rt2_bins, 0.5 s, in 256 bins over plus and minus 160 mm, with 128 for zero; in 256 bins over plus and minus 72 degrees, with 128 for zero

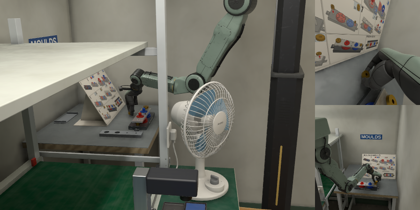R 700 -189 827, 2 -2 -100, 62 -78 3, 12, tips 19 34 149, 21 77 150, 8 52 85, -13 49 75. Base. Camera -59 1437 1371, 33 -90 -27, -94 -33 -3

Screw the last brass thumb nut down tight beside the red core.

0 107 160 165 128 128 166 255 128 129 128 128 128 128 128 128 124 128 129 125 128 128 128
